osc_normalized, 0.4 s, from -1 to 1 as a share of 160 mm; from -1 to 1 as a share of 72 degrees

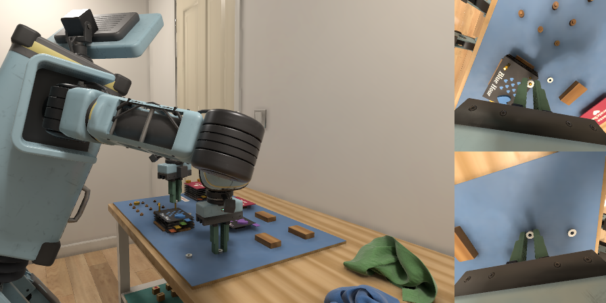R 378 -265 22, 0 0 -100, -100 2 0, 15. L 385 41 80, 0 0 -100, 93 36 0, 13. Base. Camera -22 -947 358, 52 85 -11, 85 -53 1

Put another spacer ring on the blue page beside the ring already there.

[0.000, 0.000, 0.000, 0.000, 0.000, 0.000, 1.00, 0.000, 0.001, -0.123, 0.000, 0.000, 0.000, 1.00, 0.000, 0.000, 0.000]
